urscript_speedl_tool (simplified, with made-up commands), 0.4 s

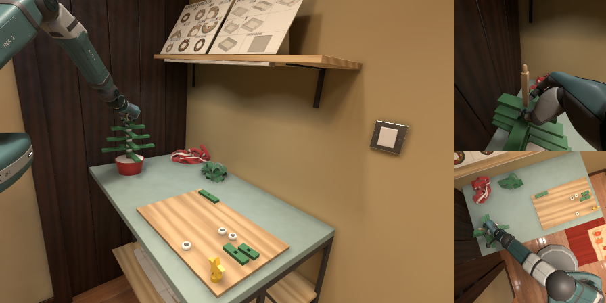R -455 257 1172, -39 77 51, 79 0 61, 11, tips 16 29 124, 15 65 125, 7 45 63. Base. Camera 520, 2 30 95, 100 -8 0

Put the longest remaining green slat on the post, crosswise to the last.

speedl(in_tool([-0.001, 0.000, 0.003, 0.02, -0.01, 0.01]), a=5)
rq_move(230)
set_thumb([-0.003, -0.029, 0.007])
set_index([-0.005, 0.029, 0.007])
set_middle([0.000, 0.000, 0.000])
set_base([0.000, 0.000, 0.000])
